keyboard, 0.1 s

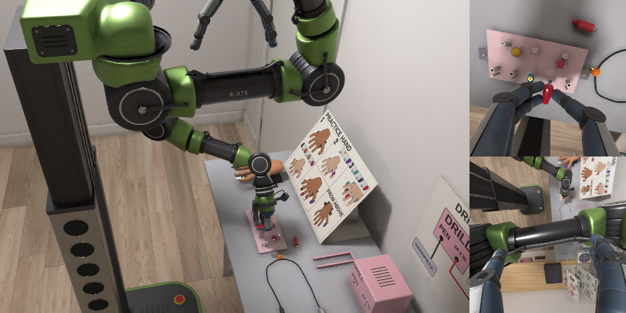R 12 393 805, 0 100 0, 98 0 22, 126, tips 0 -75 146, 12 74 147, -12 74 147. L 130 1169 1018, -1 100 4, 32 4 -95, 10, tips 0 14 145, 12 -13 147, -12 -13 146. Base. Camera 2021, 2 65 76, 100 -3 0

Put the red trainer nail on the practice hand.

L> a7 r3 w18 x10
